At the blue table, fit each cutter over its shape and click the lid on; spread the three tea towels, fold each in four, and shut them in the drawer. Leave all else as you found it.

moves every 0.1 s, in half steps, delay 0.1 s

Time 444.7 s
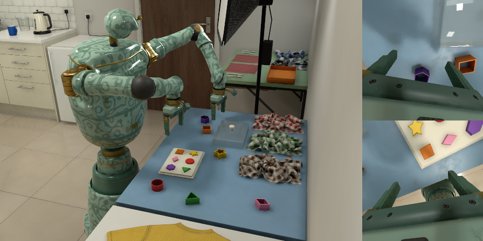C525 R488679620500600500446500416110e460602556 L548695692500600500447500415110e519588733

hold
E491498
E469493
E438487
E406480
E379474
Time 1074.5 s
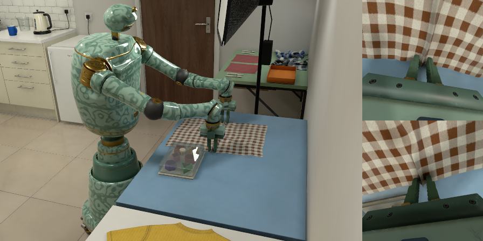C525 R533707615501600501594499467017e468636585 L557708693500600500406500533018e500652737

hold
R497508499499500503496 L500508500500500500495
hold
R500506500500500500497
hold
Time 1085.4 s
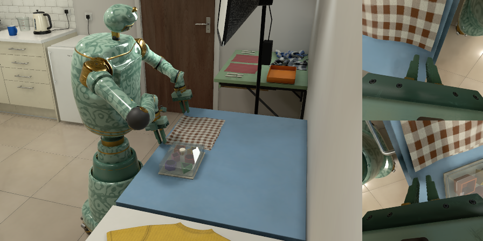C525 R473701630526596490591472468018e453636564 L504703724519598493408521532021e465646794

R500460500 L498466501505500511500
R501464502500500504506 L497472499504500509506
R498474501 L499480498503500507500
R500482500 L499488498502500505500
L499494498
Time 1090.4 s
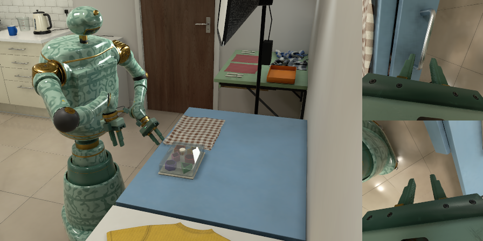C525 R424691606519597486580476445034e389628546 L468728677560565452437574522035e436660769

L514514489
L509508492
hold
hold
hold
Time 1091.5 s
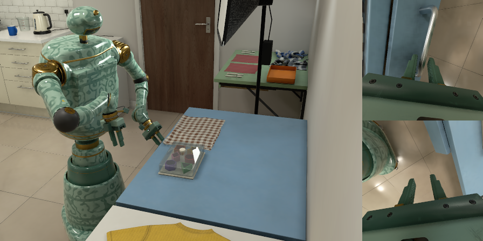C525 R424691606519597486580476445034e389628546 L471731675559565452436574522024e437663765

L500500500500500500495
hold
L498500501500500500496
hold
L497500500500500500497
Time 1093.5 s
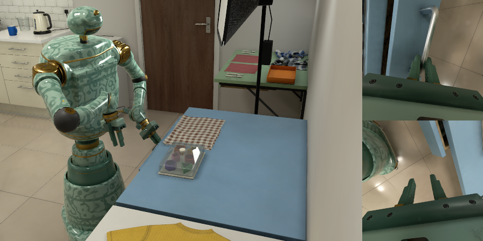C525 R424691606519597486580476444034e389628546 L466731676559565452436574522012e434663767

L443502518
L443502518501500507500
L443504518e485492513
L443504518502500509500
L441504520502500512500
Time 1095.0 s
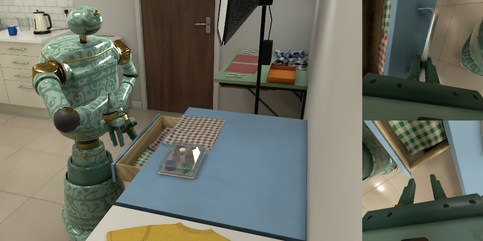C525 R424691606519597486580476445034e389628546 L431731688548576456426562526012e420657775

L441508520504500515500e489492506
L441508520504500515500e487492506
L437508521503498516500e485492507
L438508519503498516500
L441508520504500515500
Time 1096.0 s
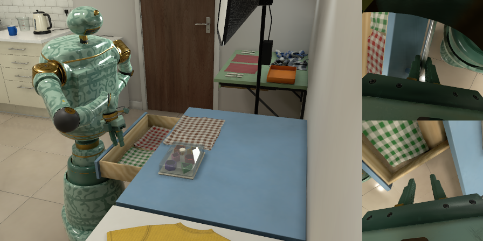C525 R424691606519597486580476445034e389628546 L410731696537584460418550528012e413653778

hold
hold
hold
L487508503501500507518
L488506502
L491506502
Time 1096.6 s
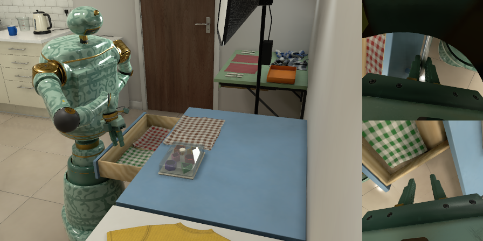C525 R424691606519597486580476445034e389628546 L409731696536584460418549529012e412653778

L502500499
hold
hold
hold
hold
R501498502 L498492504498500501500
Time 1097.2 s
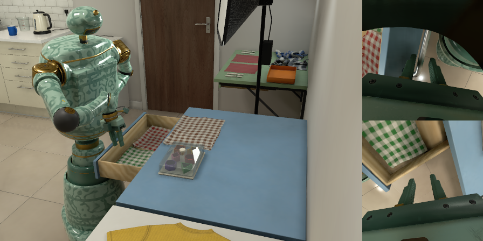C525 R424691606519597486580476445034e389628546 L407732697534585460416547529030e413653778

R504498502501502502503 L495484507498502504500
R508496506503504500500 L493474511496504511500
R512494508503506500500 L493466516493506516500
R515492509504508502500 L496468517491506520500
R516492510507510502504 L499474514491506523500
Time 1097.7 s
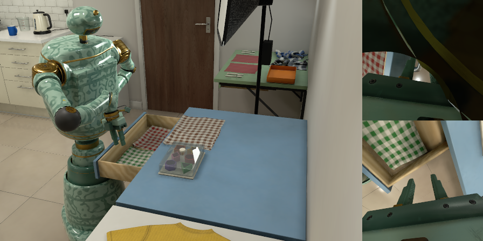C525 R426690607519597487578477442037e390628547 L406726699526586457414541529030e418647782

R515492511506510501500 L500476510490506526500
R516490510506508501500 L500474510490506526500
R517490512504508502500 L503474510490506526500
R517492512504510502505 L505476509492506528503
R516492510506510501500 L506478508494504528500
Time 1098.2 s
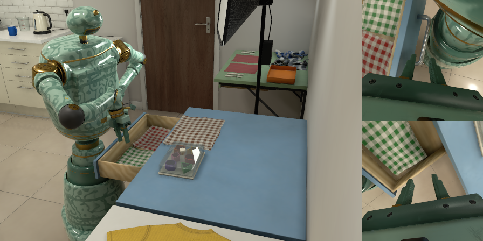C525 R430688610516598490573481434041e394626549 L407719702503586449408522531030e435636785

R516490510507508502500 L508480506497502528500
R516492510507508502500 L509480508500500528500
R517492512506510501504 L511478507501500530503
R515494511504510502500 L514478504501502530500
R515494511504510502500 L520478502502502527503
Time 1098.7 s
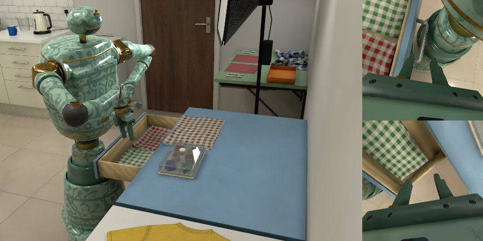C525 R435685613514599494567486427050e397625551 L409713704479582447405496532036e450624783

R515494509503510500500 L532480495505504519500
R512496508503508500500 L544484487509508511504
R512496508501510502500 L553484483511510507500
R513496510501510502503 L562484481512512505504
R513498510500510500500 L566484477514514504500
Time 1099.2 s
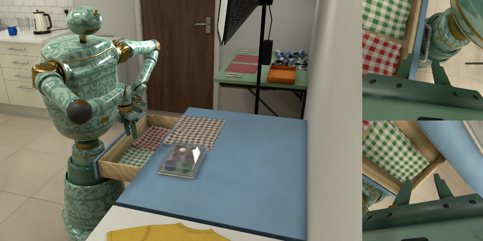C525 R439684616512599496560489421050e401623553 L420708702464581454409480535043e457617780

R513498510500510500505 L565484475514514504500
R513498510501510502500 L559482475511514501500
R513498510503510500500 L555482476507516496505
R513498510503510500500 L551484477508520491500
R513498510501510502500 L546482478506522485500
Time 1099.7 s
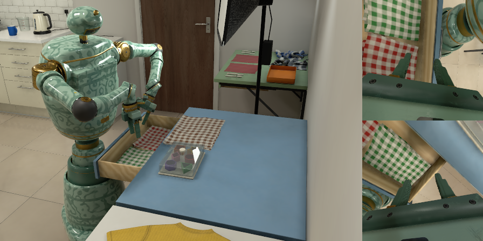C525 R443684618510599496552491415055e404622556 L438703695458585468415475546052e460624777

R513496510501512502500 L546482478504524483500
R513498510501512502503 L543484477504524483505
R512498511501510502500 L543484477504524483500
R512498508501510502500 L543484477504522483500
R513498510503510500500e508506509 L545482476504522483500
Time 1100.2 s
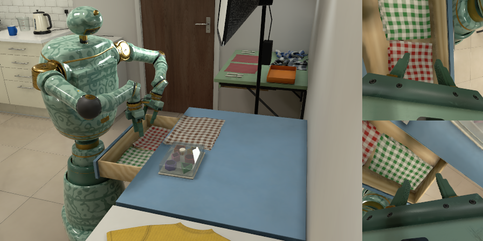C525 R447683621508600496543493410058e408621560 L450699688465592481424484563057e465633769

R513498510503510500500e508506509 L545482476504524483504
R512498508501510502500e509500511 L545484473503524485500
R513498510500510500503 L547484472503524485500
R512498511500510500500 L547484469501526486500
R510498510501510502504 L547484466501526486500
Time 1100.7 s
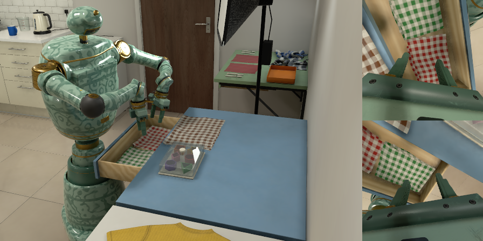C525 R450683624507600497534494406058e411621563 L463694681475596491438492578061e472639758

R513496510501510502500 L549486465501526489500
R513496510503512500500 L550486464501526489503
R513498510503510500500 L549484465500526487500
R513498510501510502500 L549484465500526487500
R513498510501510502503 L550484464500526487500
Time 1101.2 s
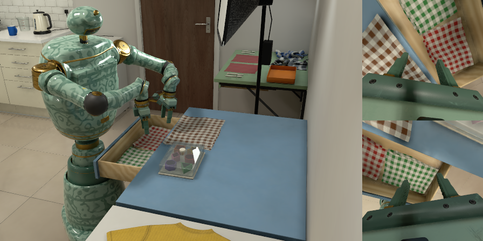C525 R454683626505600498524496403062e413621566 L477690671485599497460497592064e479642745

R513498510501510502500 L550484464500526487500
R512498511501510502500 L548484464500526487500
R510496510500510500500 L548484464500526487503e510504456
R510498510502510499500 L541486469501522489500e507506461
R509498508503508500500 L534488475501518492500
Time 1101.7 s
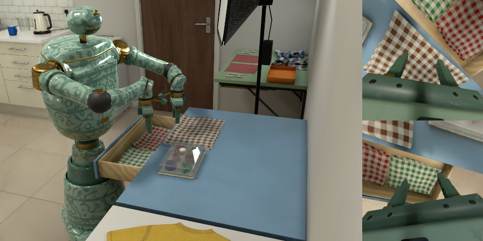C525 R458682629504600498515497401065e416620570 L491686661495600499484500599067e483642732

R505498503 L524492483499512493500
R503498503500502500500 L515494490499506496500
L505496496500504497500
L502498499
hold
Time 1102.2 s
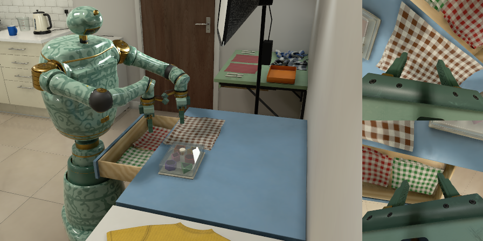C525 R459682630503600499511499401065e417620571 L497684657500600500495500600067e484642727

hold
hold
B499505500
B497514500
B495525501
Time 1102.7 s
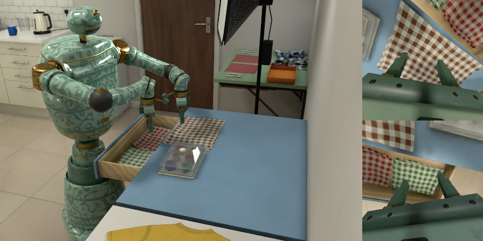C525 R460682631503600499511499401065e417620572 L497684658500600500495500600067e484642727

B493533501
B491539501
B491541501
B491540501
B492535501
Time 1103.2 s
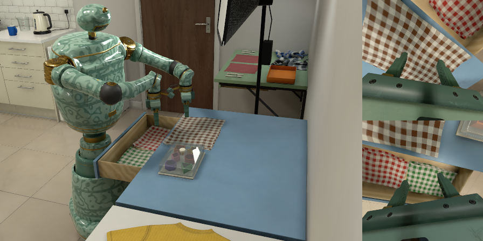C525 R467682651503600499511499401065e424620589 L504684678500600500494500600067e490642745

B494527500
B497517500
R499500496 L497498497500500500500
hold
hold
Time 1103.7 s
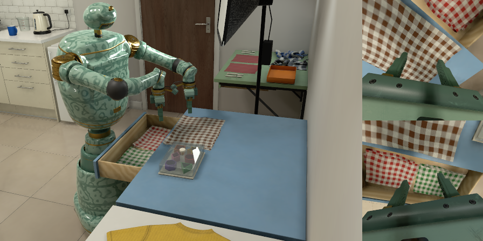C525 R471682661503600499511498401065e428620602 L508685688500600500494500600067e495642758

hold
hold
hold
hold
R503500503500502500500 L505500496500502500500
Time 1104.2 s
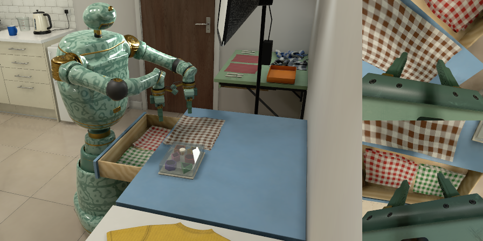C525 R470682661503600499511499401065e428620601 L507684688500600500494500600067e495642758

R508502507500504500500 L511502491500504500500
R519508510500508500500 L523504484500508500500
R528510516501514502500 L534506475500510500500
R535512521501516502500 L543508468500514500500
R539514523501518502500 L549510462500516497500
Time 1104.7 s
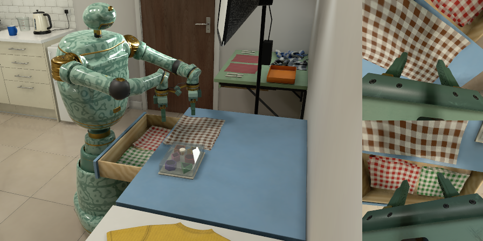C525 R475684663502600499503499400065e430620605 L514686683499600500501500600067e495643753

R539514523501520502500 L550510460500516497500
R537514524500520500500 L550510460499516498500
R537518524500518500500 L551510461499516498500
R538522521501518502500 L551510461499516498500
R535524518502516499500 L549512462500516497500
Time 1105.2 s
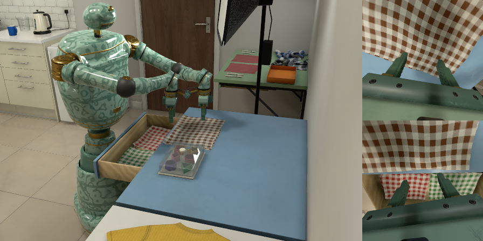C525 R486689670500600499485499401065e435623618 L528689673499600500516500599067e495643737

R532530518502512499500 L546516465500516497500
R530536514500510500500 L534528469499512498500
R529538513499510498500 L524538475499508498500
R523534510500508497500 L515540483
R516526507502506499500 L507536489500502497500
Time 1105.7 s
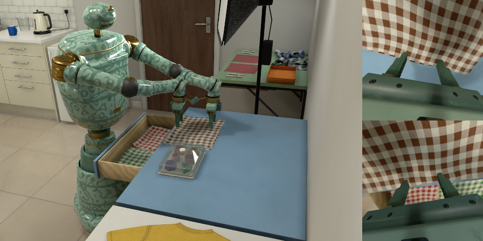C525 R495698673499600500474500403065e437628631 L537697665499600500527500596067e492640721

R512516506 L503526495500502497500
R508510504499502498500 L500516497
hold
L500500500
hold
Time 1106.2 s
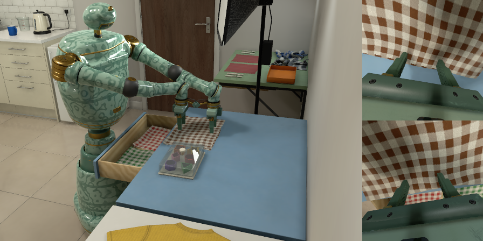C525 R497702674500600500471500404065e437630637 L538703663500600500528500596067e491641717

hold
R498500501
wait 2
R500500500 L500502500
R500504500 L500504500
R501508502 L500506500
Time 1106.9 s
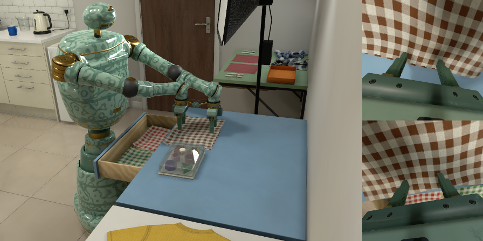C525 R497702674500600500472500404065e437631637 L538703663500600500528500596067e491641717

R501512502 L498510501
R501512502 L498512501
R503510500 L500510500
R502506499 L500506500
R500504500 L500504500
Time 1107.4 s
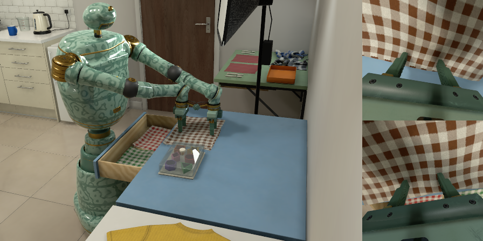C525 R498705674500600500472500404065e437632640 L538706663500600500528500596067e490641716

R500502500502500499500
hold
R498498501500500500500
hold
R500500500
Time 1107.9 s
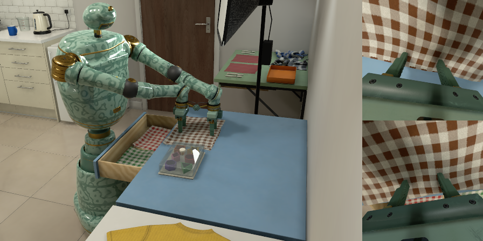C525 R498706674500600500472500404065e436632640 L538706663500600500528500596067e490641716

R500502500 L497502500498500501500
R498504501 L497506500
R498506501 L498508501
R500506500500500500496 L500508500500500500494
R500508500 L500510500
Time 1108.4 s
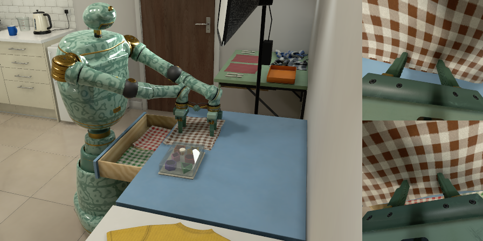C525 R498707674500600500472500404065e436633641 L538707663500600500528500596067e490641716

hold
hold
R500508500500500500495 L498510501500500500495
hold
R499506498500500500495 L498510501498500501495
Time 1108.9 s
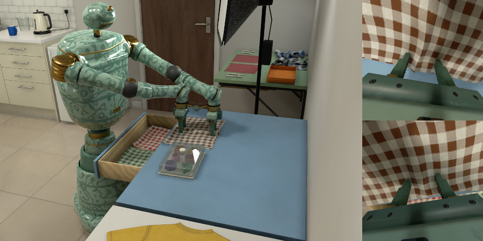C525 R498707674501600500472500404057e436633641 L538708663501600500528500596056e489641715

hold
R499506498501500502495 L498510501501500502495
L498508501
R500508500500500500495 L498508501498500501495
hold
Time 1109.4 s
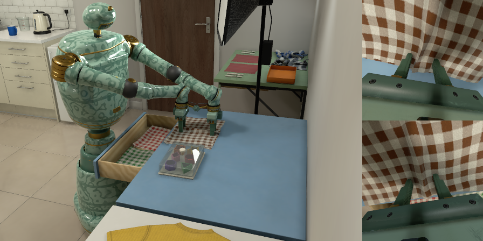C525 R498707674500600500472501404047e436633641 L538708663500600500528500596047e489641715

R500506500500500500495 L500510503500500500495
hold
R500508500501500502495 L498510501501500502495
hold
R499506498500500500495 L498508501498500501495
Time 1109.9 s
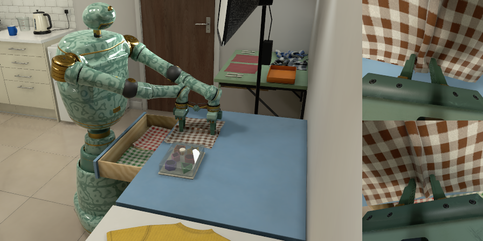C525 R498707674500600500471500404033e436633641 L538708663501600500528500596033e489641715

hold
R500508500500500500497 L500510503501500502500
hold
R499508498501500502497 L500510503500500500495
hold
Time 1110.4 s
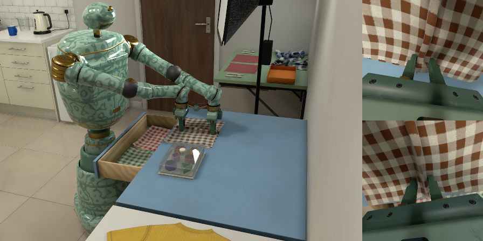C525 R498707674501600500471500404023e436633641 L538708663500600500529500596023e489641715

R500506500500500500495 L500510503501500502495
hold
R500508500 L500508503500500500497
hold
R499508498500498500495 L500510503501500502497
